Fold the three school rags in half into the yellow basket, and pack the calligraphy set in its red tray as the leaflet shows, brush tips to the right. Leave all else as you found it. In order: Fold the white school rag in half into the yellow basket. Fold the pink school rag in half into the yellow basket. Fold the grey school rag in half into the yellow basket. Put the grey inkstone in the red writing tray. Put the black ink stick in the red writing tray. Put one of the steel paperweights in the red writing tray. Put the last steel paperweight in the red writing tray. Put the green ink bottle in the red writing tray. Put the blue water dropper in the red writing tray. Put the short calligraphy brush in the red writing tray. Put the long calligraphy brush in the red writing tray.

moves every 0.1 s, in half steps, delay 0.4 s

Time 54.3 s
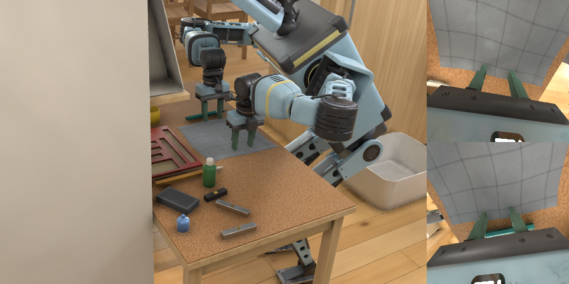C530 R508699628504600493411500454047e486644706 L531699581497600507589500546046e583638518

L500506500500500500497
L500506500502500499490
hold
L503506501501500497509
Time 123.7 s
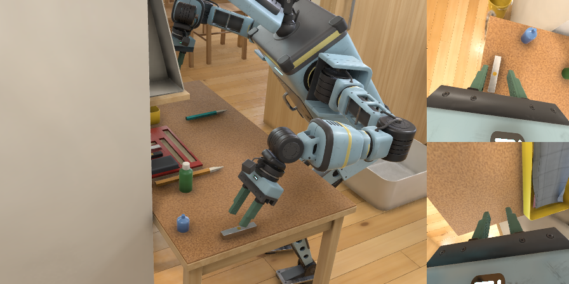C530 R469671675479598497414480453035e492635751 L522690480453585477455499590042e621650517

L500512500
L501522497500500500494
L501522497
L500520500500502500500
L500516500
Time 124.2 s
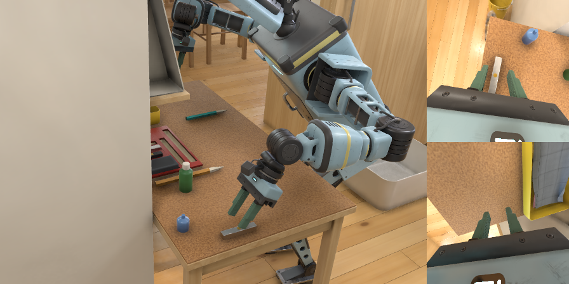C530 R469671675479598497414480453035e492635751 L522691480453585477455499590038e621650518

L500512500500500500496
L500508500
L500508500
hold
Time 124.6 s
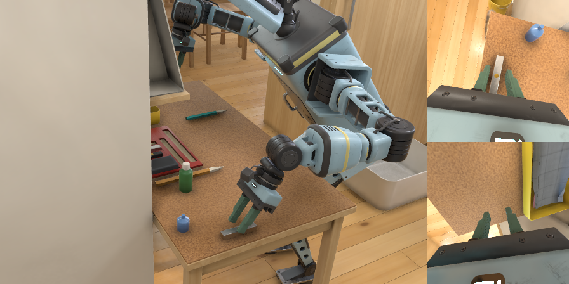C530 R469671675479598497414480453035e492635751 L522696479453585478456499590034e621650518

hold
L500500500500500500470
hold
hold
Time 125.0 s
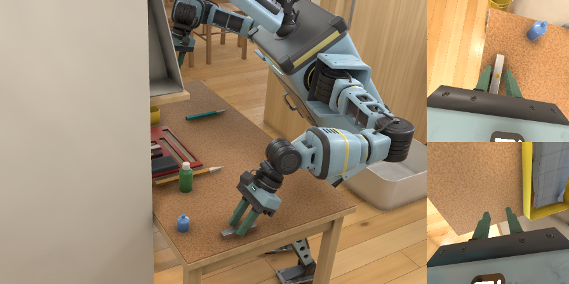C530 R469671675479598497414480453035e492635751 L522698479453585477456499590030e621650518

hold
hold
hold
L500490500
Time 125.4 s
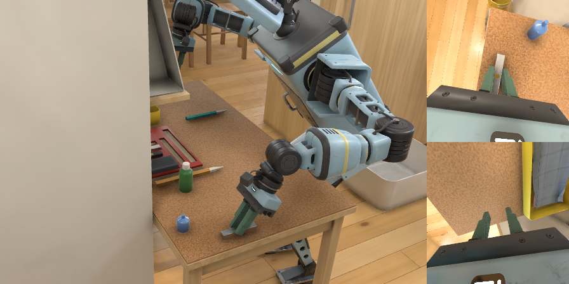C530 R469671675479598497414480453035e492635751 L522698479453585477456499590017e621650518

L501480502
L503472503
L504472505
L504474505
L505476507
L507478514
L509476524
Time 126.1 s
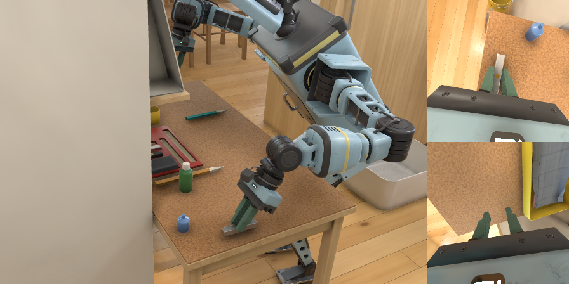C530 R469671675479598497414480453035e492635751 L522693480453585477456499590017e622650518

L511474541
L514474555
L516476567
L514476578
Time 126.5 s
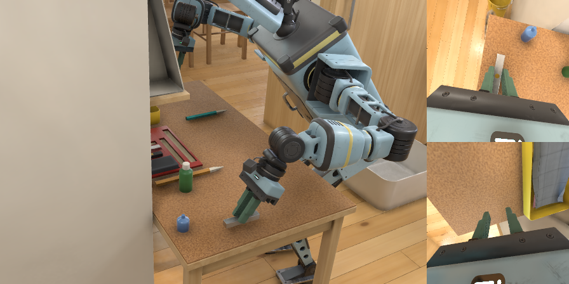C530 R469671675479598497414480453035e492635751 L524689482453585477456499590017e624650518

L512478585500500500500e514506503
L509480588e507506502
L503482588e497502499
L495484585
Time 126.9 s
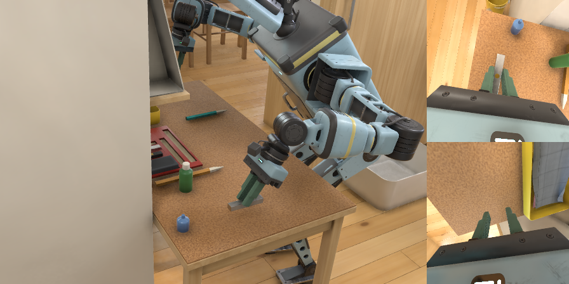C530 R469671675479598497414480453035e492635751 L527683495453585477456499590017e629650520

L487490580500498500500
L479494574
L468496569
L459498568
